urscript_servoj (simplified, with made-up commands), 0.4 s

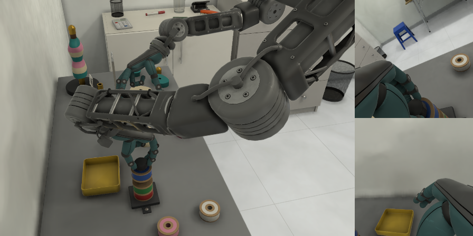R joints -36 13 -2 127 29 -41 28, 364 -158 207, 16 62 -76, 97 -25 0, 96, tips 15 -12 123, 23 106 124, 6 106 125, -10 40 66. L joints 50 14 -78 63 87 -91 -120, 416 49 133, 1 0 -100, 97 24 1, 24, tips 16 -28 124, 24 -66 125, 6 -68 125, -10 -40 60. Torso joints 576. Base. Camera 517 650 702, -26 -77 -58, -95 31 0
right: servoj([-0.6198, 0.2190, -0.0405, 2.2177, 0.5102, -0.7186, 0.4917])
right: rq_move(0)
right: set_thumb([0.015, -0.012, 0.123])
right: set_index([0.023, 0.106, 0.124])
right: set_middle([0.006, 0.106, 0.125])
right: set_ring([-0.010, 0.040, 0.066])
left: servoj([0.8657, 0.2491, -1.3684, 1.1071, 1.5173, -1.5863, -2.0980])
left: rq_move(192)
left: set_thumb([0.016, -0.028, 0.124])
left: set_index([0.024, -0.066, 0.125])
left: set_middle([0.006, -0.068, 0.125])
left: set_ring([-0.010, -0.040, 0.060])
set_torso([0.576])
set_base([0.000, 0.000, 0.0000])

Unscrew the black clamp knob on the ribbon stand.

right: servoj([-0.6194, 0.2202, -0.0391, 2.2179, 0.5112, -0.7191, 0.4918])
left: servoj([0.6854, 0.4998, -1.2134, 1.4365, 1.4698, -1.1366, -1.3669])
left: rq_move(233)
left: set_thumb([0.020, -0.067, 0.105])
left: set_index([0.020, -0.044, 0.117])
left: set_middle([0.005, -0.047, 0.116])
left: set_ring([-0.010, -0.041, 0.057])
set_base([0.000, 0.000, -0.0002])
